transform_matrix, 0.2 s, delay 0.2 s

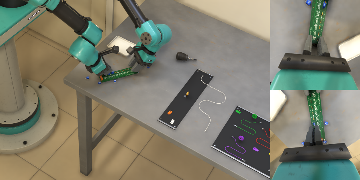R 672 -15 42, 31 49 -81, 82 -58 -4, 4. L 749 81 28, -33 -39 -86, -82 57 5, 19. Camera 1380 -1098 1416, -30 58 -75, 84 53 7
right matrix: 0.488 0.816 0.310 0.672 0.652 -0.577 0.492 -0.015 0.580 -0.038 -0.814 0.042; gripper: 0.004
left matrix: -0.476 -0.817 -0.325 0.749 -0.723 0.574 -0.385 0.081 0.502 0.052 -0.864 0.028; gripper: 0.019

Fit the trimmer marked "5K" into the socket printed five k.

right matrix: 0.488 0.816 0.310 0.672 0.652 -0.577 0.491 -0.016 0.580 -0.038 -0.814 0.037; gripper: 0.000
left matrix: -0.476 -0.817 -0.325 0.749 -0.723 0.574 -0.385 0.081 0.501 0.052 -0.864 0.029; gripper: 0.011
